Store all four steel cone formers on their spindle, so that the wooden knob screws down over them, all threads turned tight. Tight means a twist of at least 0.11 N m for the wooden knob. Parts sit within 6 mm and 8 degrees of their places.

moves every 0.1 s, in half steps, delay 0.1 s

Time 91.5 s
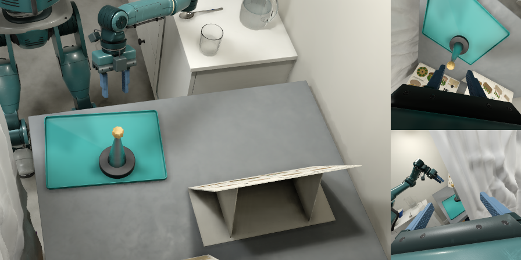C555 R360810489597507476475517405110e299853560 L481821494507591459587515547050e526792570

done
